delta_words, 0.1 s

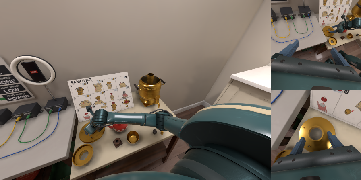R -263 513 317, -50 82 27, 48 0 88, 76. L -492 253 21, 11 70 71, 99 0 -16, 110. Base. Camera 569, 0 58 81, 100 0 0

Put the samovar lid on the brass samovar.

R left 10 down 15 away 5 tipaway 0 L right 0
